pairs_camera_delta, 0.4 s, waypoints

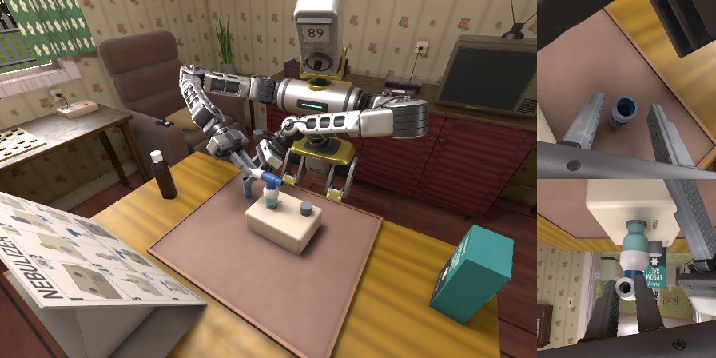R -51 -25 688, 64 74 -20, 58 -29 76, 17. L -64 -10 805, -67 66 33, -21 -60 77, 47. Base. Camera 584, -3 -79 -62

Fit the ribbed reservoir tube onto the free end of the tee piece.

R: position x=+0 y=+1 z=+0 rotation rx=+0.1 ry=-0.1 rz=+0.1 grip=-9 | L: position x=-7 y=+15 z=+9 rotation rx=+0.0 ry=+0.2 rz=-0.1 | base forward=-1 left=+0 turn_left=+0.0
